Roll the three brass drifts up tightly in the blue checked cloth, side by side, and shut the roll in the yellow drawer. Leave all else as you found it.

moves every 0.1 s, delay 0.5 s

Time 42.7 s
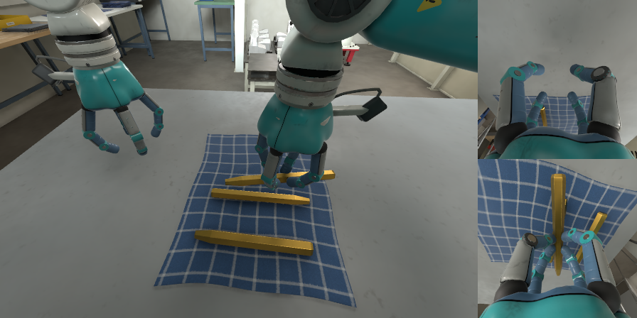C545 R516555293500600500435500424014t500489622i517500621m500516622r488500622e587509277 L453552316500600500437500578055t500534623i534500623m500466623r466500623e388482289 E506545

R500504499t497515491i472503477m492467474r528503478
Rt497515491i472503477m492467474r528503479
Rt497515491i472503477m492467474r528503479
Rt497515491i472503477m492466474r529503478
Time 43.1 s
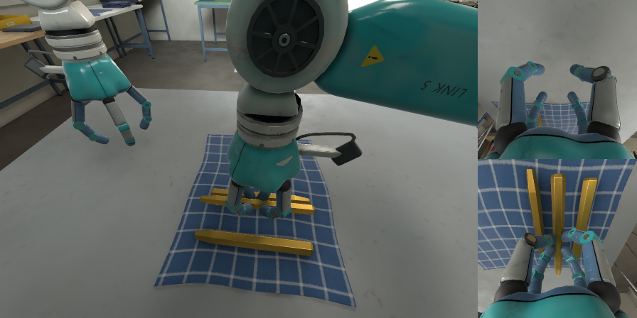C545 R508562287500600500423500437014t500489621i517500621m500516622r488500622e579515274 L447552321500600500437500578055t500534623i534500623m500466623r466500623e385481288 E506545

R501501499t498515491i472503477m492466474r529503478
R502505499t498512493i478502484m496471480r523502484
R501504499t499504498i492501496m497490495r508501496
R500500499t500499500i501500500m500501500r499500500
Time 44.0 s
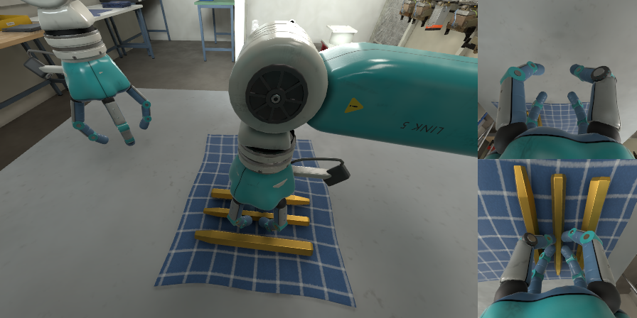C545 R508569286500600500423500436015t500488621i517500621m500517622r488500622e580517272 L447552321500600500437500578055t500534623i534500623m500466623r466500623e385481288 E506545

Rt500492501i507500501m500506500r492500501
Ri500500501m500501500
Ri496500500m500498500
hold
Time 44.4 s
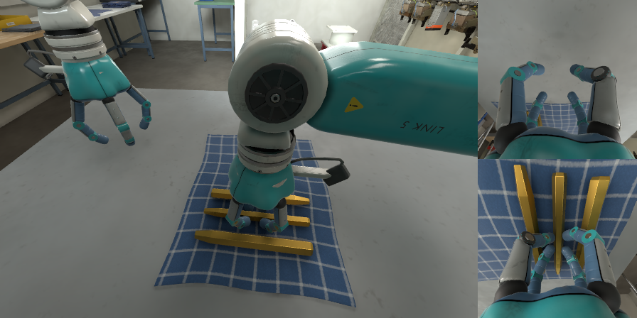C545 R508569286500600500423500436021t500485622i520500621m500520622r485500622e580517272 L447552321500600500437500578055t500534623i534500623m500466623r466500623e385481288 E506545

R501496499i498500500
R503483499
R508470500t500495500i505500500m500504500r495500500
R521467502t500491500i509500500m500509500r490500500
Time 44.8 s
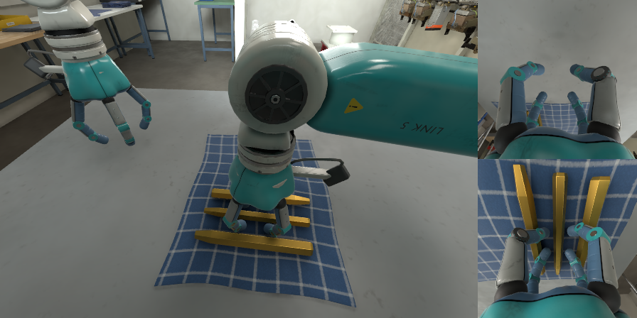C545 R508569286500600500423500436040t500475623i529500623m500528623r475500623e580517272 L447552321500600500437500578055t500534623i534500623m500466623r466500623e385481288 E506545

R535471506r491500500e534480506
R543481512e542476504
R547491516500500500500e543480497
R548495518
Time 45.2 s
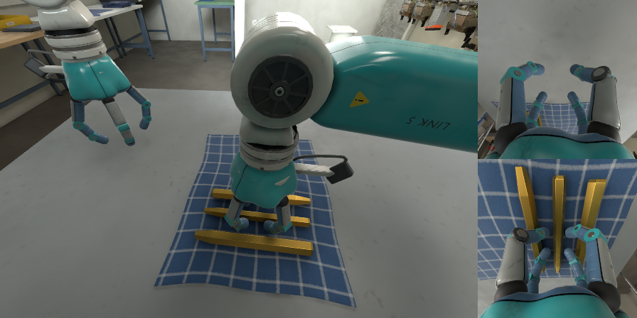C545 R509566286500600500423500436038t500474623i526500623m500526623r475500623e580516273 L447552320500600500437500578055t500534623i534500623m500466623r466500623e385481288 E506545

R548496518
R548496518
R548496518501500500500
R549496518
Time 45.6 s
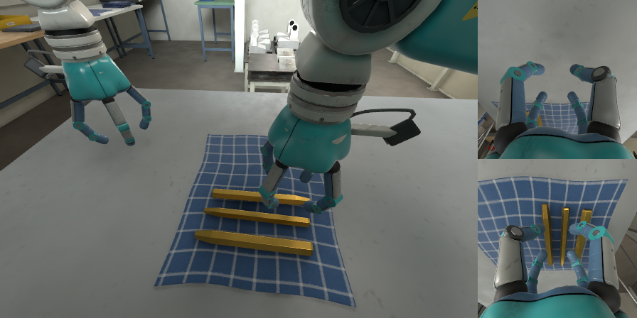C545 R522555290500600500423500437054t500466623i534500623m500534623r466500623e593508275 L447552321500600500437500578055t500534623i534500623m500466623r466500623e385481288 E506545

R548496518
R548495519
R545496517
R527497510
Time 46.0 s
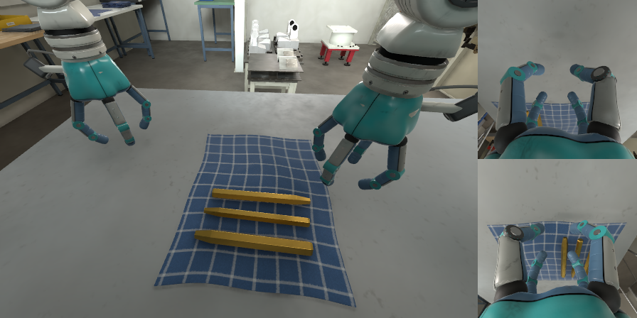C545 R544553298500600500423500437056t500466623i534500623m500535623r465500623e611502270 L447552321500600500437500578055t500534623i534500623m500466623r466500623e385481288 E506545

R509498502
hold
hold
hold
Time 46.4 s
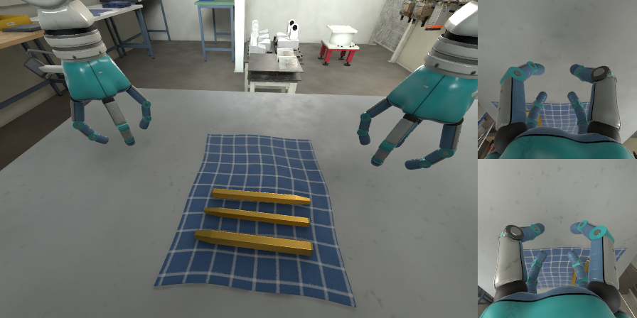C545 R565552307500600500423500436056t500466623i534500623m500535623r465500623e623496263 L447552321500600500437500578055t500534623i534500623m500466623r466500623e385481288 E506545

hold
R499499500
R498499500
hold
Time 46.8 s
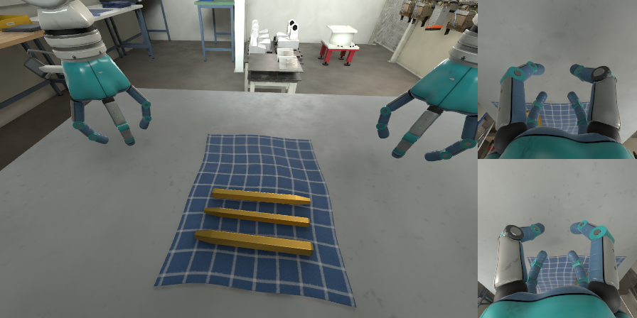C545 R572551309500600500423500437056t500466623i535500623m500535623r465500623e627494261 L447552321500600500437500578055t500534623i534500623m500466623r466500623e385481288 E506545

hold
hold
B498500495
B493500482
B488500466
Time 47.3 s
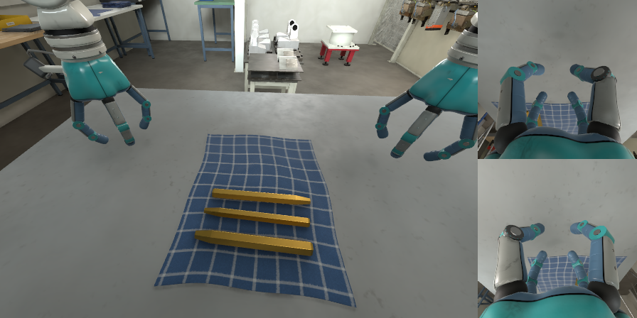C545 R572552310500600500423500437056t500466623i535500623m500535623r465500623e626494261 L447552321500600500437500578055t500534623i534500623m500466623r466500623e385481288 E506545

R501498496 L501497497 B487499459
B489498464
B494496478
hold
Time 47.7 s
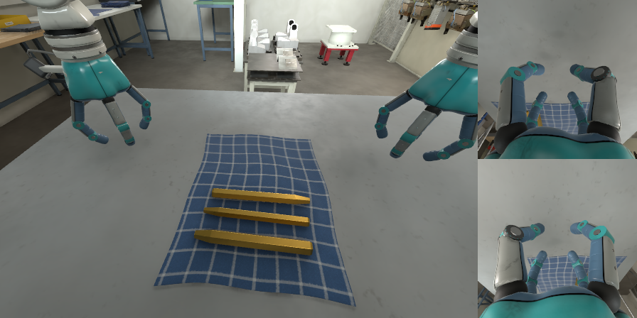C545 R572552309500600500423500437056t500466623i534500623m500535623r465500623e626494262 L447552320500600500437500578055t500534623i534500623m500466623r466500623e385481287 E506545

R499499501 L499500500
hold
hold
hold
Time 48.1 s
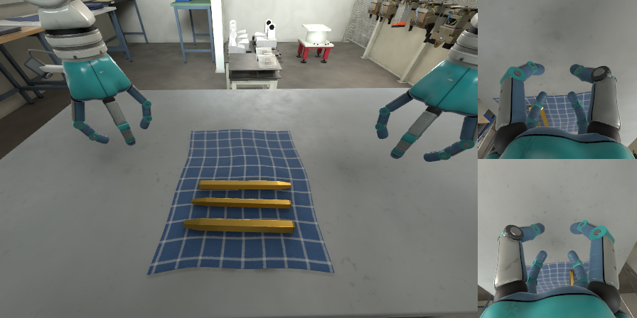C545 R572552310500600500423500437056t500466623i535500623m500535623r465500623e626494263 L448551321500600500437500578055t500534623i534500623m500466623r466500623e385481288 E506545

hold
hold
hold
R483501483500499500500t500503500i497500500m500497500r503500500 L510501478500499500500t500497500i497500500m500503500r503500500 B500500500
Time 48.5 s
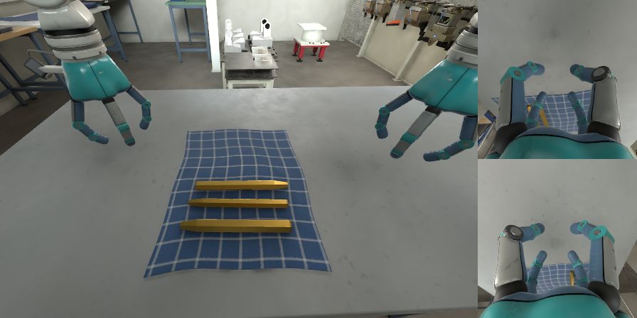C545 R572552309500600500423500437056t500466623i535500623m500535623r465500623e626494261 L447552320500600500437500578055t500534623i534500623m500466623r466500623e385481288 E506545

R466505468500497500500t500505500i495500500m500495500r505500500 L521503459500497500500t500495500i495500500m500505500r505500500
R460506462500497500500 L524504451500497500500
R460505463500497500500t500505500i495500500m500495500r505500500 L523504452500497500500t500495500i495500500m500505500r505500500
R460506463500497500500t500501500i499500500m500499500r501500500 L524504452500497500500t500499500i499500500m500501500r501500500
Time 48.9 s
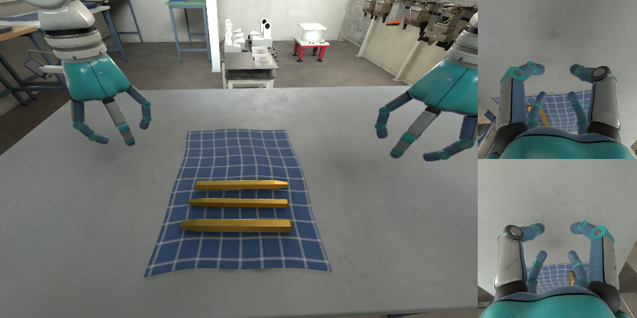C545 R572552309500600500423500437056t500466623i535500623m500535623r465500623e626494261 L447552320500600500437500578055t500534623i534500623m500466623r466500623e385481288 E506545

R460506463500497500500t500506498i490500497m500491497r509500497 L524504452500497500500t500494498i491500497m500509497r509500497
R460506463499497500500t500502500i498500500m500498500r503500500 L524504451500497500500t500499500i498500500m500502500r502500500
R460506463499497500500t500505499i493500498m500493498r507500498 L524504452500497500500t500495498i493500498m500506498r506500498e526522506
R460506463500498500500t500499501i502500501m500502501r499500501 L524504453500497500500t500491497i488500496m500512496r512500496
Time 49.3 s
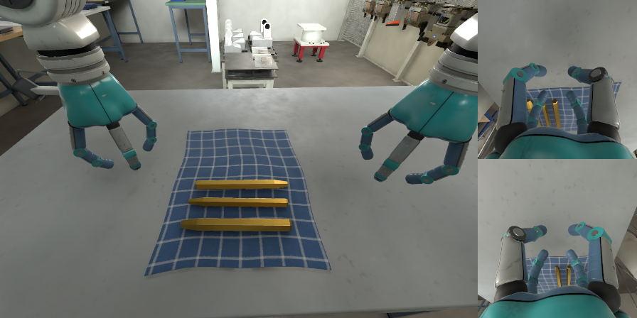C545 R558554297500600500425500434047t500470623i530500623m500531623r469500623e623498262 L456554304500600500434500575047t500530623i530500623m500470623r470500623e387485288 E506545

R463505465500498500500i502500501r498500501 L522504455500497500500t500499500i498500500m500502500r502500500
R478502479500498500500 L513502472t500504502i505500502m500495502r495500502
R492500493m500501501 L505499491
L501499499
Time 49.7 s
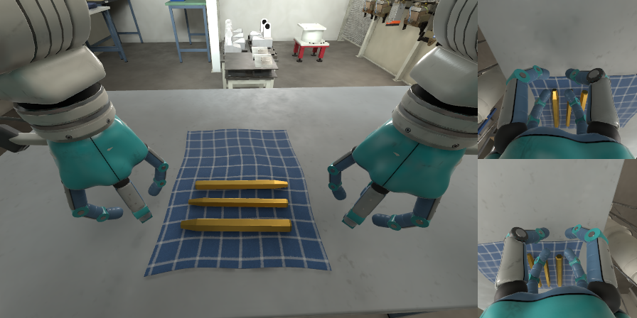C545 R540557281500600500428500430038t500474622i525500622m500525622r475500622e613507265 L467556283500600500431500572038t500526622i525500622m500475622r475500622e394494290 E506545

L500499500
hold
hold
hold
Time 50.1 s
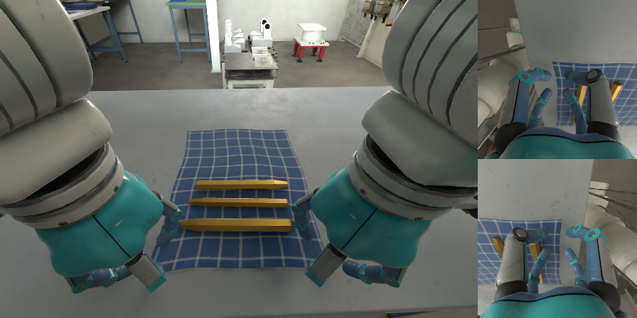C545 R528559269500600501430500428039t500474623i526500623m500527623r474500623e601515268 L474558268500600501428499570034t500524622i523500622m500477622r477500622e406504291 E506545

L499500500
hold
hold
hold
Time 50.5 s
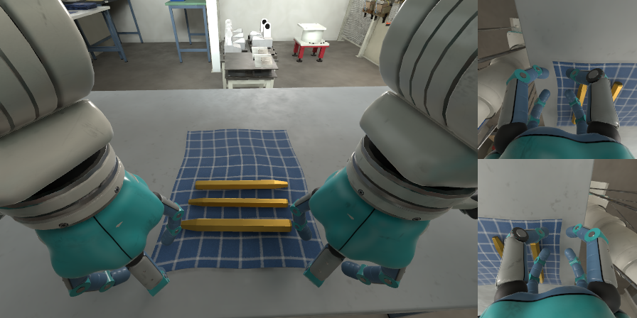C545 R528559269500600500430500428040t500474623i526500623m500527623r473500623e600515267 L475558268500600500428500570040t500526623i526500623m500473623r473500623e406504291 E506545

R502514501 L502514500
R503529503500499500500 L504529501500499500500
R502528502 L504528501
R501520500 L502519499
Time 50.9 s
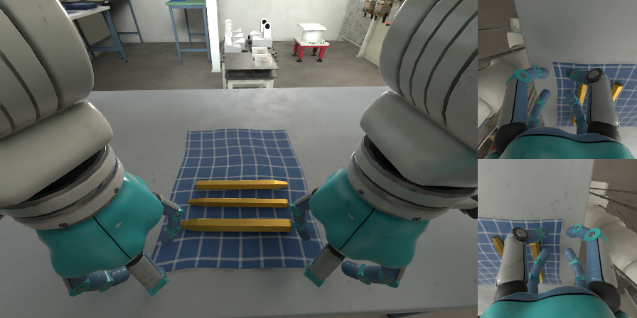C545 R528559269500600500430500428040t500474623i526500623m500527623r473500623e600515267 L474558268500600500428500570040t500526623i526500623m500473623r473500623e406504291 E506545

R500510500 L500509499
R500505499 Le499499501
Lr499500501
Rr499500501 Lt500501501
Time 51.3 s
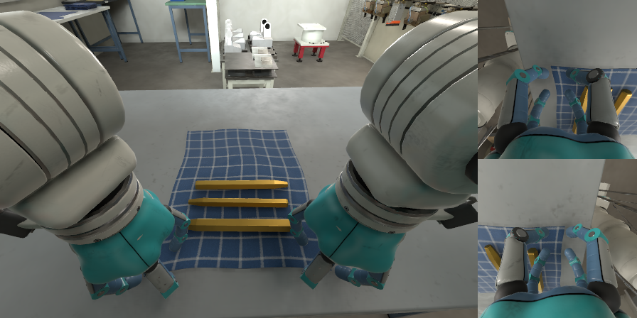C545 R529567270500600500431500428040t500474623i526500623m500527623r473500623e601517265 L475566269500600500428500569040t500526623i526500623m500473623r473500623e406507289 E506545

Rt500503501i497500501m500496501r503500501 L499503500t500497501i497500501m500503501r502500501
R498503501t500504501 L501503501i496500501m500504501r503500501
R497502503t500505500i492500500m500495500r504500500 L502502503t500496500m500508500r507500500
R496502504t500505500i495500500m500494500r505500500 L503503505t500495500i494500500m500505500r504500500
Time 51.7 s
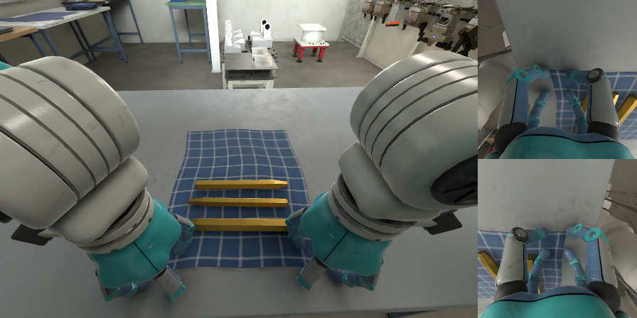C545 R529570271500600501431500427039t500474623i526500622m500527623r474500623e601518264 L476569269500600501428499569039t500526623i526500623m500473623r474500622e407509288 E506545

R495502504t500509500i492500500m500491500r508500500 L504503505t500492501i491500500m500509500r507500501
R495501504t500506499i493500498m500493498r506500499 L504503505t500491501i489500500m500505500r509500501
R496501504t500514493i479500490m500480489r519500490 L504502505t500496501i495500500m500505500r504500501
R496501505t500521486i468500478m500469478r530500479 L504503505t500496500i494500500m500505500r504500500
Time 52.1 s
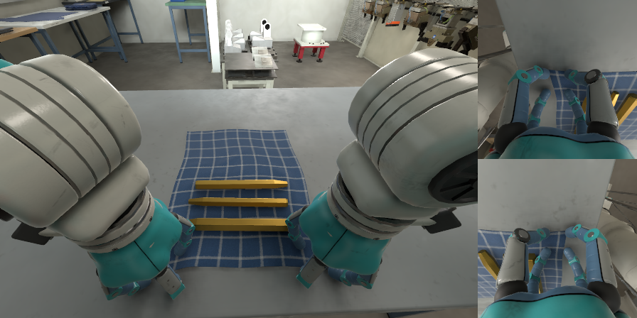C545 R528570271500600500431500427034t500477623i525500623m500524623r476500623e601518265 L476569269500600501428499569034t500523623i524500623m500476623r476500623e407509289 E506545

R496500504t500521485i470500477m500470477r530500477 L503503504t500496500i494500500m500505500r504500500
R497498502t500517489i476500482m500476482r525500482 Lm500505500
L501502502t500497501i495500500m500505500r504500501
R500494502r524500482 L500498503t500496501i494500500m500505500r504500501
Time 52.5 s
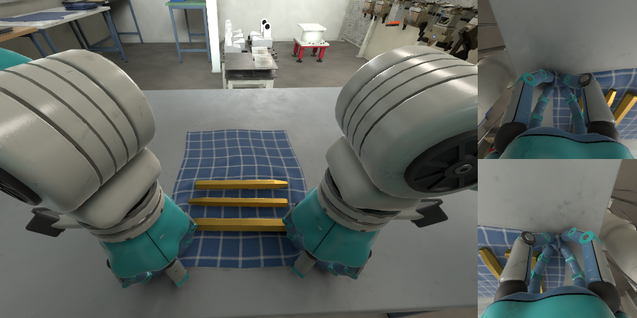C545 R526570272500600500431500428017t500485622i516500622m500515622r485500622e599518265 L478569271500600500428500569016t500513623i516500623m500484623r485500623e408508289 E506545

R500490503i476500481m500476481r525500481 L500494504t500496500m500506499r505500500
R500488504t500517488 L500490504t500494499i492500499m500507499r507500499
R500489503 L500488503t500497498i489500500m500508499r509500500
R500492501 L499492502t500497498i490500500m500509501r510500501
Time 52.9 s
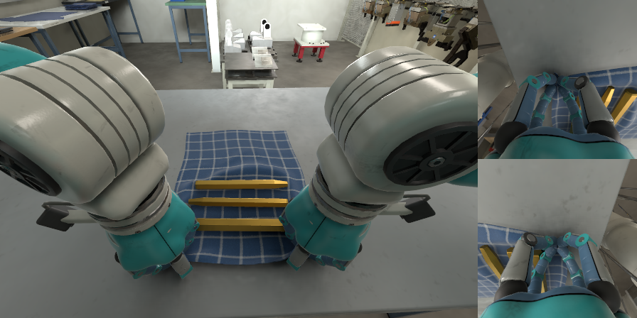C545 R525570274500600500431500428003t500491619i507500618m500508618r491500618e598518266 L479569272500600500428500569007t500509623i511500624m500488623r489500623e409508290 E506545

L500496500i495500496m500510500r504500497
Lt500492496i485500492m500514495r514500492
Lt500483489i471500480m500525479r528500479
Lt500475482i461500468m500535464r538500467
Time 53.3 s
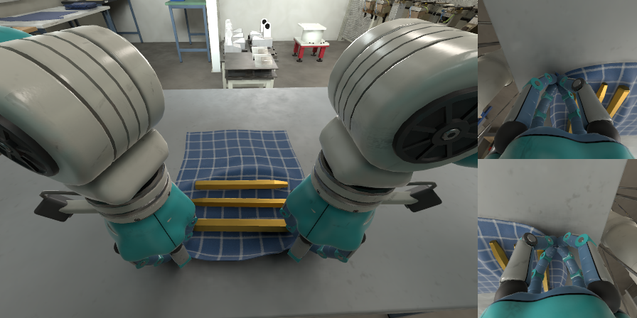C545 R525566275500600500431500428003t500491619i507500618m500507618r492500619e598517267 L479566274500600500428500569005t500509625i510500626m500490625r490500625e409507290 E506545

Lt500473479i459500462m500537459r541500462
Li459500463m500536463r540500463
Lt500477482m500536465r537500465
hold
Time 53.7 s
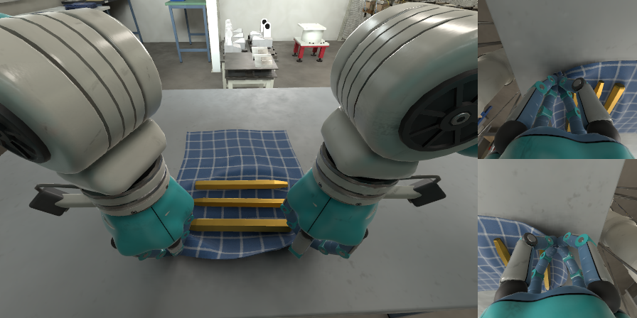C545 R525565275500600500431500428003t500491619i507500618m500507618r492500619e598516268 L479565274500600500428500569000t500507624i506500626m500495627r493500626e409506291 E506545

Li459500462m500536465
hold
R500499500 Lr539500463
hold
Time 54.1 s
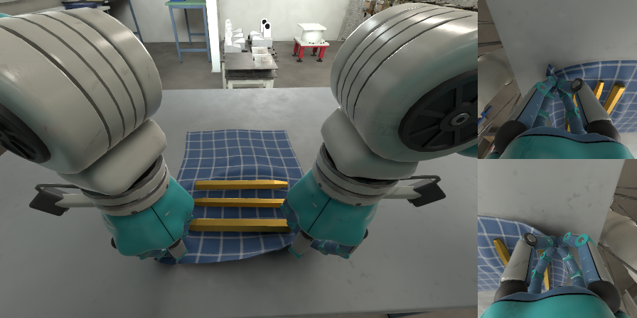C545 R525565275500600500431500428003t500491619i507500618m500507618r491500619e598516268 L479565274500600500428500569000t500503622i505500626m500495624r495500625e409506291 E506545

hold
hold
hold
hold
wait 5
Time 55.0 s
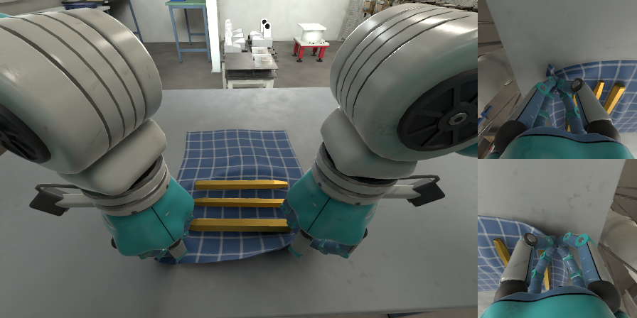C545 R525565275500600500431500428003t500491619i507500618m500507618r491500619e598516268 L479565274500600500428500569000t500503622i505500626m500495624r495500625e409506291 E506545

hold
hold
hold
hold
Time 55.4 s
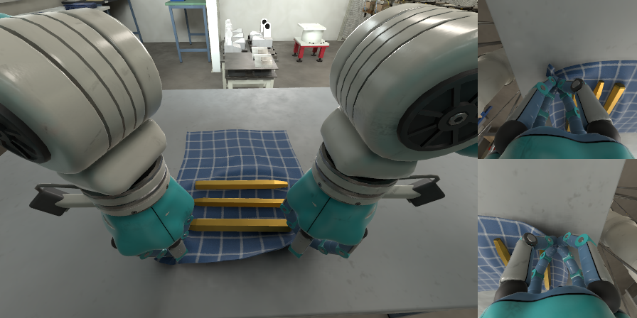C545 R525565275500600500431500428003t500491619i507500618m500507618r491500619e598516268 L479565274500600500428500569000t500503622i505500626m500495624r495500625e409506291 E506545

hold
hold
hold
hold
